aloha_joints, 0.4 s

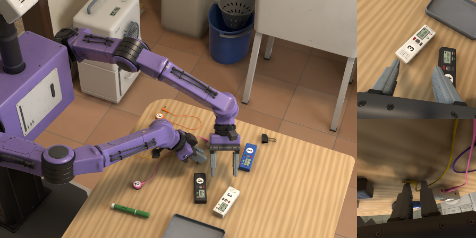R joints 91 -5 78 61 67 50 -167, 611 195 19, 43 47 -77, -74 68 0, 18. L joints 116 -9 -20 54 87 -70 107, 722 145 60, 33 -55 -77, -86 -50 0, 60. Torso joints 616. Camera 1136 -936 1530, -32 60 -73, 87 49 2
[2.024, -0.156, -0.341, 0.938, 1.527, -1.218, 1.867, 0.64, 1.593, -0.089, 1.367, 1.066, 1.165, 0.873, -2.908, 0.19, 0.616]

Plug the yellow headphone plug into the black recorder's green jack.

[2.024, -0.156, -0.341, 0.938, 1.527, -1.219, 1.867, 0.64, 1.593, -0.090, 1.366, 1.067, 1.164, 0.873, -2.905, 0.00, 0.616]
